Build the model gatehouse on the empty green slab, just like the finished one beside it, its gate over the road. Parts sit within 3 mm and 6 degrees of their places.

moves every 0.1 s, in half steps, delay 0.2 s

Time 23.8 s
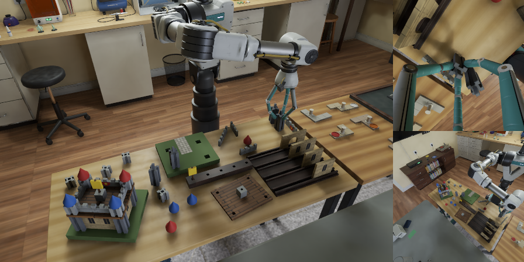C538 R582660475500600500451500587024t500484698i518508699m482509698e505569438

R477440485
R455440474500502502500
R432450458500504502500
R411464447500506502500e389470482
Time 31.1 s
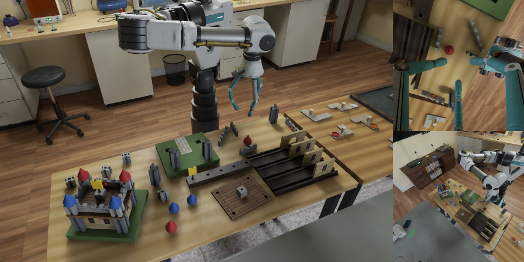C538 R547641463499600502479498598052t500467700i528516699m472516700e466559434

R602502580498510498500e617474524
R594502573500510498500e605478528
R585508565500508498500e593486527
R573514554500508498500
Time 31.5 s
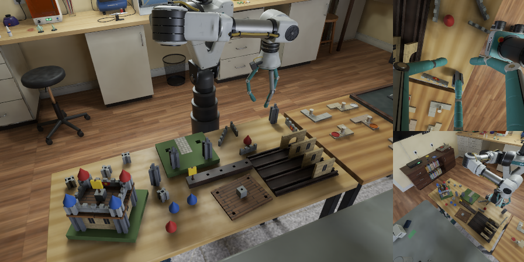C538 R565641477499600500486500599052t500467700i528516699m472516700e489556436

R556526541
R537538526
R519538513500502500500
R510526503
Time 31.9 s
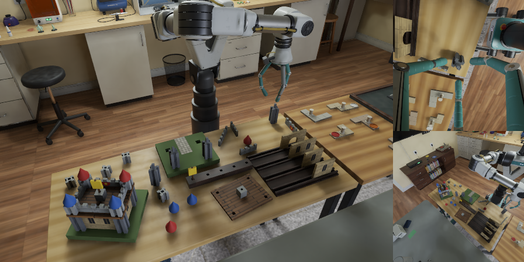C538 R578642488500600500491500600052t500467700i528516699m472516700e504555441

hold
hold
hold
R502516498t500503500i498499500m503499500
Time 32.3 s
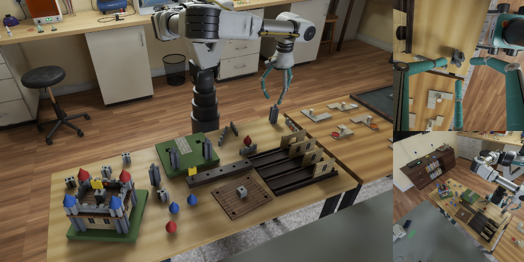C538 R580647489500600500492500600052t500467700i528516699m472516700e507558441

R502530498500502498500t500503499i496498499m504498499
R502544498t500507498i491495498m509495498
R502550498t500501500i499500500m501499500
R504548500t500504500i496498500m504497500
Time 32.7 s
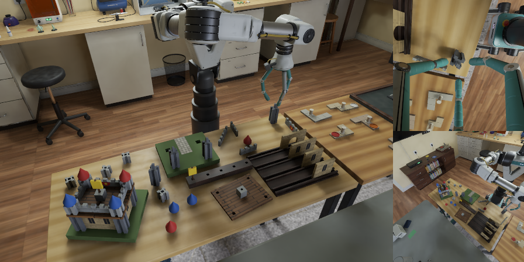C538 R580650489500600500492500600046t500470699i526515699m475515699e507559441

R504544500t500498501i503502501m496502501
R504536500
R502528498i503501501
R502518498
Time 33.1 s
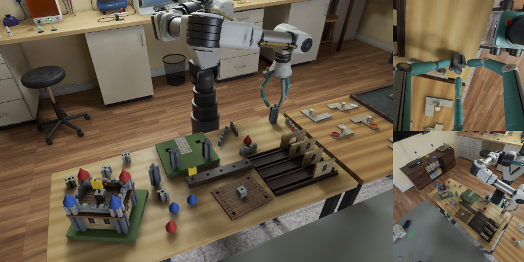C538 R580657489501600500493500600041t500473699i523514699m477513699e509563440

hold
hold
hold
Rt500502500i497499500m502499500
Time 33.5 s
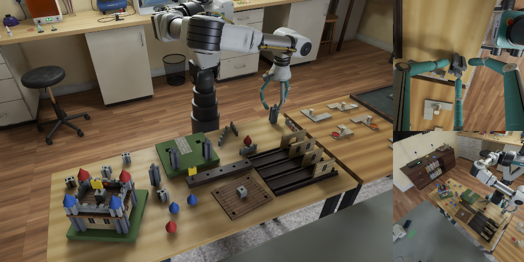C538 R580660489501600500493500600045t500471699i525514700m475514699e509565440

Rt500504500i495498500m504498500
Ri495497500
Rt500504500i496497500m504498500
Rt500504500i496497500m504498500
Rt500504500i495497500
Rt500504501i499500500m504498501
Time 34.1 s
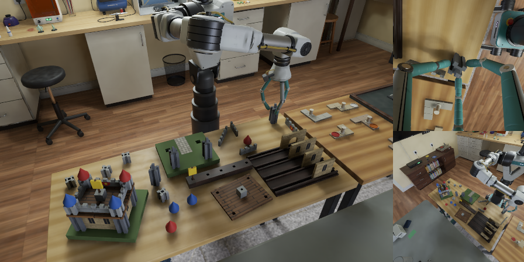C538 R580660489501600500493500600036t500476699i520512700m479512699e509565440

Rt500504500m499501500
Rt500503499i494497498m505497498
Rt500505498i487493496m510494496
Rt500508497i483490494m516491495
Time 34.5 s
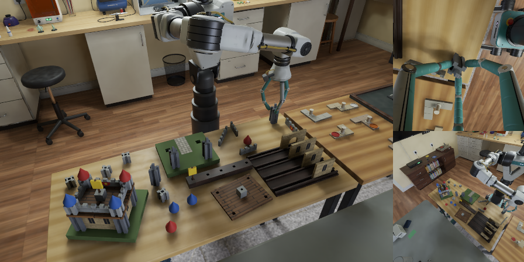C538 R580660489501600500493500600031t500480700i519511700m480511700e509565440

R502488498i485492495m515493495
R500472498t500508497m514494496
R492454494
R477444489500498502500
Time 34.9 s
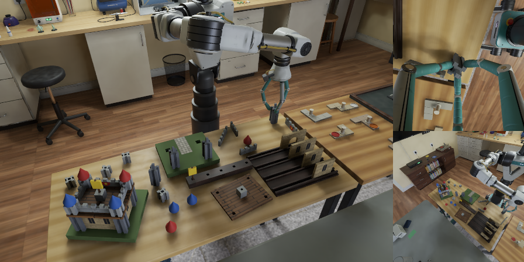C538 R580659489501600500493500600026t500482698i517508699m481509699e509564440

R453446479500496502500
R428454468500494502500
R402472459500492500500
R386486452500492500500e367478477
